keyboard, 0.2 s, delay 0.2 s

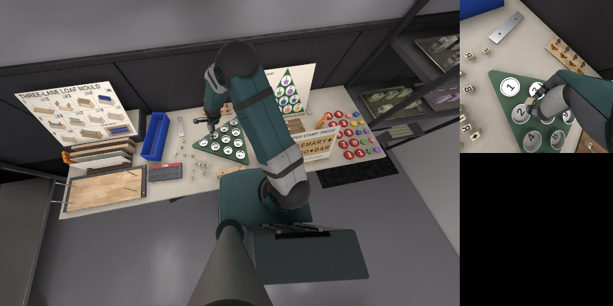R -101 791 426, 2 85 -53, -12 53 84, 5, tips 15 34 124, 16 62 125, 7 44 63. Base. Head -3 68. Camera 893, 0 93 37, 100 0 0

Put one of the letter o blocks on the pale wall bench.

> a47 f8 s7 k2 e2 l1 x5
